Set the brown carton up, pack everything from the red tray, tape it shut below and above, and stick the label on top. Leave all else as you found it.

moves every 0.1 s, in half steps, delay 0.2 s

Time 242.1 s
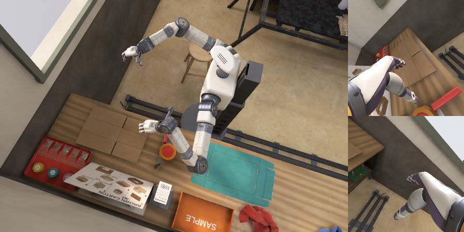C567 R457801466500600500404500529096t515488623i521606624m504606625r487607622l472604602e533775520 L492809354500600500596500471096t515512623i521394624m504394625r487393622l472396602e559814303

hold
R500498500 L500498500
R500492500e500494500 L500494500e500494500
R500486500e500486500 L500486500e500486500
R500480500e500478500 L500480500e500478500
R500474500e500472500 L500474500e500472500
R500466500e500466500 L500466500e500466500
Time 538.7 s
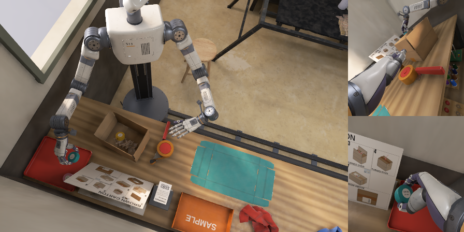C567 R390808313534592478462492408052t515513624i523580626m507580625r490543556l478541551e379805420 L539828360461591482582543538030t556396574i527356597m505347602r482355597l460377585e568805454

R613452551496478514500
R614460552496478517500
R616468555497478521500
R615478560500480524500
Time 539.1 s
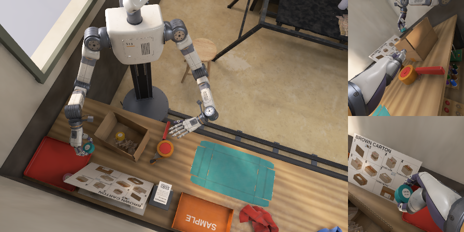C567 R413797324529593479478485404052t515513624i523580626m507580625r490543556l478541551e383806420 L539828360461591482582542538030t556396574i527356597m505347602r482355597l460377585e568805454

R616486567499482527500
R613496569501482528500
R597502564502484527500
R572506549503488521500
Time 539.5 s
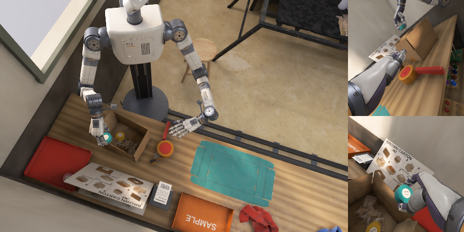C567 R437793338513597480495481402052t515513624i523580626m507580625r490543556l478541551e390807414 L539828360461591482582542538030t556396574i527356597m505347602r482355597l460377585e568805454

R543506532503492513500
R516504513
hold
R500500500500500500500
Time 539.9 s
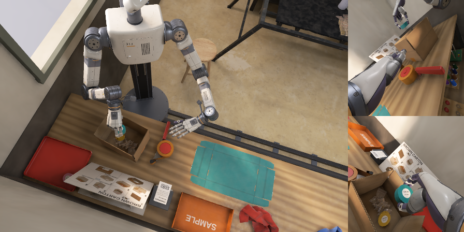C567 R450794348501598482506482402052t515513624i523580626m507580625r490543556l478541551e396807411 L539828360461591482582543538030t556396574i527356597m505347602r482355597l460377585e568805454

hold
hold
R500522497504500499500
R498548494509500498500
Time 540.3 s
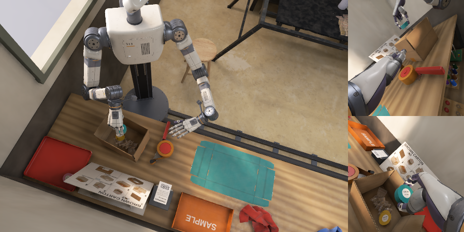C567 R450794348501598482506482402052t515513624i523580626m507580625r490543556l478541551e396807411 L539828360461591482582543538030t556396574i527356597m505347602r482355597l460377585e568805454

R495580494513498497500
R495600491517498496500
R495612491519500494500
R497614490519500494500e486510536
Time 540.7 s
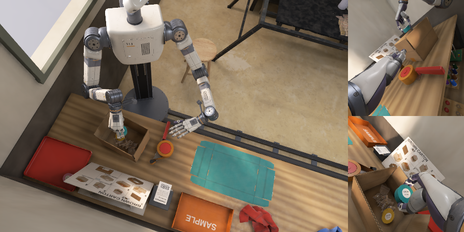C567 R450806347502599490506490401052t515513624i523580626m507580625r490543556l478541551e393810419 L539828360461591482582543538030t556396574i527356597m505347602r482355597l460377585e568805454

R498606491519498494500
R495594491517498496500
R495576494513500497500
R496560495510500497500
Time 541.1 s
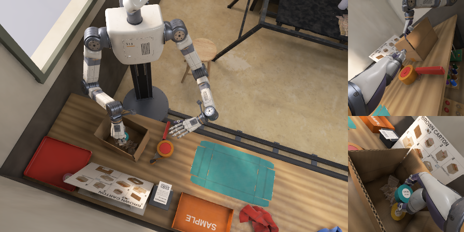C567 R449830346506600505507504400052t515513624i523580626m507580625r490543556l478541551e392811425 L539828360461591482582543538030t556396574i527356597m505347602r482355597l460377585e568805454

R500540497506500498500
R499528498504500499500t501512499i500495499m500494499
R500516500t500504500i500498500m500498500
R500506500t500499500i500501500m500501500
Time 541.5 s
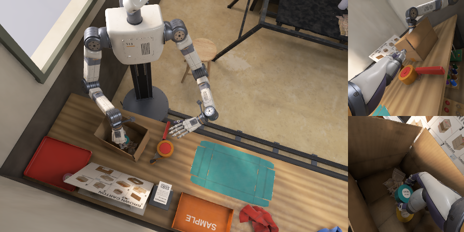C567 R449842345508599512507511401052t515513624i523580626m507580625r490543556l478541551e392812426 L539828360461591482582542538030t556396574i527356597m505347602r482355597l460377585e568805454

Rt500497500i500503500m500503500
Rt500495500i500505500m500505500
Rt500495500i500506500m500506500r500498504l500500503
Ri500504500m500504500l500499503
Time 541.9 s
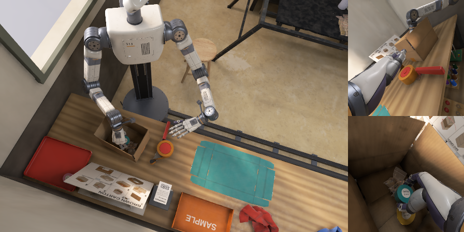C567 R449843345508599513507512401056t515511624i524582626m507582625r490543556l478541551e392812426 L539828360461591482582543538030t556396574i527356597m505347602r482355597l460377585e568805454

Rt500499500m500501500r500498507l501498506
Rr500500504l500499504
Rr500500503l500500503
Rr500500502l500500502
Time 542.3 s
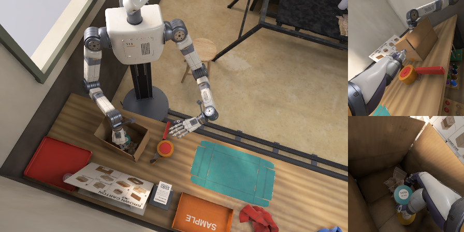C567 R449843345508599512507512401065t515507624i524587626m507587625r490541561l478540556e392812426 L539828360461591482582543538030t556396574i527356597m505347602r482355597l460377585e568805454

Rr500500502
Rr500500502
Rr500500502l501500501
hold
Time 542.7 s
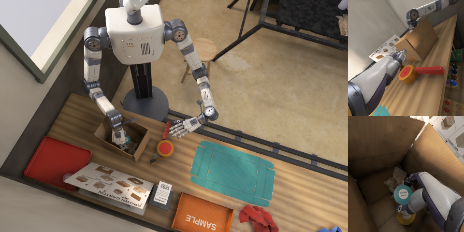C567 R449843345508599512507512401065t515507624i524587626m507586625r490541564l478539558e392812426 L539828360461591482582543538030t556396574i527356597m505347602r482355597l460377585e568805454

Rr500499501
R500488500498500501500
R500472503496500501500
R501446504490502503500
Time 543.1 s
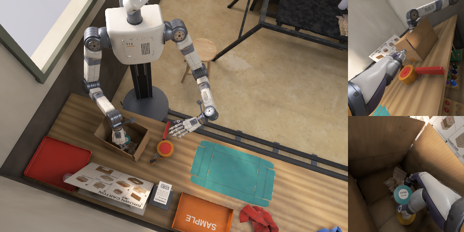C567 R449843345508599512507512401065t515507624i524587626m507586625r490541566l479540559e392812426 L539828360461591482582543538030t556396574i527356597m505347602r482355597l460377585e568805454

R502422506485502505500
R505400509483500504500
R506384510478500505500
R505378512477502507500
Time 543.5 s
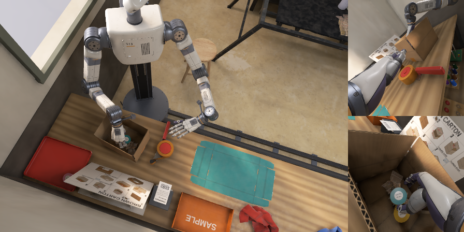C567 R449829346506600504506503400064t515507624i524587626m507586625r490540566l479540559e392811424 L539828360461591482582543538030t556396574i527356597m505347602r482355597l460377585e568805454

R503376510477502507500t500497500i500502500m500503500e508482451
R485398492482502510500t500496500i500504500m500504500
R458430467488504513500i500503500
R429462445495512512500
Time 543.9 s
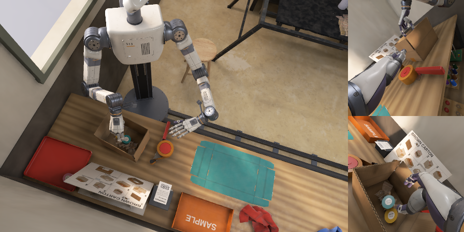C567 R450803347501599486505486401067t515506624i524588626m507587625r490540566l479540559e393808415 L539828360461590482582543538030t556396574i527356597m505347602r482355597l460377585e568805454

R406488431501522510500
R395504424504528505500
R392512424504532499500
R392520427502536493500
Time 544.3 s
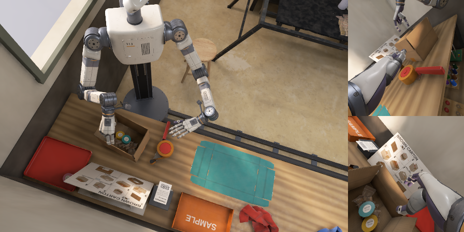C567 R433796334491598484495484401072t515503624i524590626m507590625r490540566l479540559e388803409 L539828360461591482582543538030t556396574i527356597m505347602r482355597l460377585e568805454

R392528430499538490500
R393536431498536489500e480490499
R396544431498534489500
R400554433498530491500
